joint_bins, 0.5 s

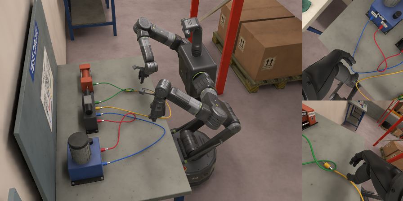R joints 126 12 -116 121 -73 100 15, 354 -122 954, 21 -5 -98, -9 -100 3, 31, tips 15 24 125, 24 70 125, 6 70 125, -10 40 66, -22 39 59. L joints 140 77 -106 105 -70 105 -66, 387 357 1112, 4 -69 -72, -19 -72 67, 32, tips 15 -23 124, 24 -70 126, 6 -70 125, -10 -41 66, -21 -39 59. Torso joints 248. Base. Camera 654 1506 2264, -17 -72 -67, -98 21 1

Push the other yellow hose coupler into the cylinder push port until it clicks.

99 117 108 110 105 114 138 45 129 139 126 128 122 127 128 122 126 128 128 127 129 128 127 128 128 128 128 128 128 128 85 128 128 128 128 128 128 128 128 128 128 128 128 128 128 128 128 128 128 128
